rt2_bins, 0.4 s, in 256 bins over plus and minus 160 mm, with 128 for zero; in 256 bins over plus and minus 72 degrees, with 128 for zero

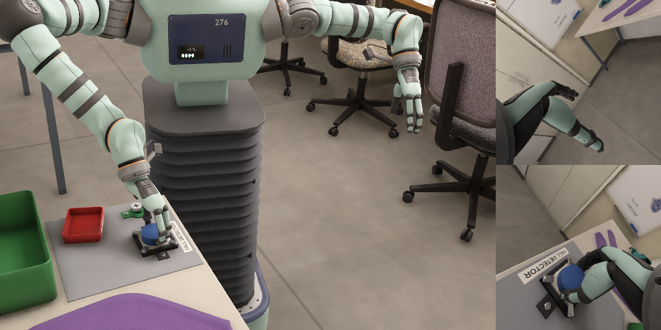R 510 -163 29, 0 -1 -100, 90 43 0, 46, tips 13 9 105, 17 67 105, 3 68 105. L 381 411 181, 0 0 -100, -100 0 0, 81, tips 13 10 103, 18 -89 104, 3 -89 105. Base. Camera 1423 -189 718, -84 20 -51, 21 98 4

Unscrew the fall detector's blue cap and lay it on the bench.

0 127 128 128 128 127 220 158 128 128 128 128 128 128 128 128 128 128 128 128 128 128 128 0 128 128 128 128 128 128 128 128 128 128 128 128
